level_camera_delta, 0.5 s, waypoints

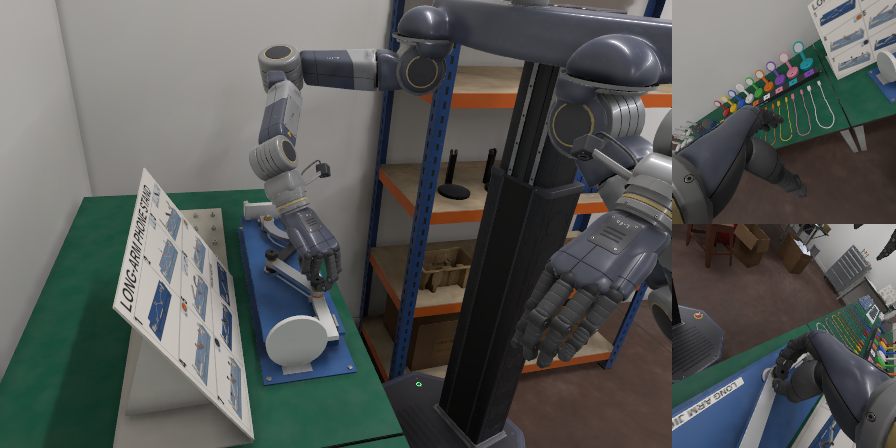R -1 515 752, 0 100 1, 71 1 -70, 20, tips 15 29 124, 24 63 125, 6 65 125, -10 41 56, -22 41 51. L 271 334 421, 0 100 0, 87 0 50, 96, tips 15 12 123, 21 -106 124, 4 -106 125, -13 -107 122, -28 -104 102. Base. Camera 613, 3 47 88, 100 -6 0

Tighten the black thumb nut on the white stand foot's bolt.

R499500500499496500506t500498500i500504500m500504500r501500501l500500501 L500500500500500500500 B500500500
